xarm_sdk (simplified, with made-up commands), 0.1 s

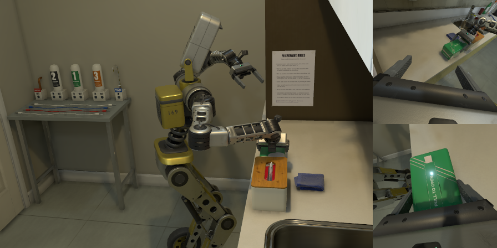R 304 -363 73, 29 60 -74, 90 -44 0, 102. L 352 -1 260, 30 -81 -50, -94 -35 0, 110. Base. Camera -343 -1866 881, 17 91 -38, 97 -21 -8
right.set_servo_cartesian([304.5, -362.7, 73.2, -179.7, -42.1, 63.8])
right.set_gripper_position(787)
left.set_servo_cartesian([352.2, -0.9, 260.1, -179.7, -59.9, -69.7])
left.set_gripper_position(850)
base.move(0.0, 0.0, 0.0)

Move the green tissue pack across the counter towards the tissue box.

right.set_servo_cartesian([305.4, -363.1, 73.3, -179.7, -42.1, 63.8])
right.set_gripper_position(850)
left.set_servo_cartesian([352.2, -0.9, 260.2, -179.7, -59.9, -69.7])
